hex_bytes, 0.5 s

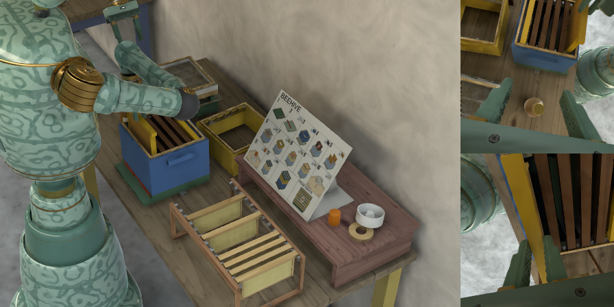R -287 1391 1875, 11 98 -16, 85 0 52, 17. L -335 1279 2150, 30 82 -49, -86 0 -51, 62. Base. Camera 1664, 0 64 77, 100 0 0

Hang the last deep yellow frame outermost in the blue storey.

8977F6AED7FC7B8803FFC8008008008008008006F5800800800
